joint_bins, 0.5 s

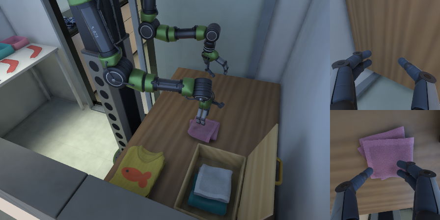R joints -19 2 84 37 -76 102, 446 -35 77, -1 -4 -100, 0 -100 4, 53, tips 0 -36 146, 12 34 147, -12 34 146. L joints 11 -16 111 -1 -104 -12, 413 274 138, 53 0 -85, -85 0 -53, 59, tips 0 39 146, 12 -38 147, -12 -37 147. Torso joints 795. Base. Camera 659 -713 813, -39 61 -69, 87 48 -7

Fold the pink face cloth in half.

126 131 112 132 140 121 112 128 128 128 128 128 128 128 128 128 128 128 128 128 128 128 121 128 128 128 128 128 128 128 128 128 128 128 128 128
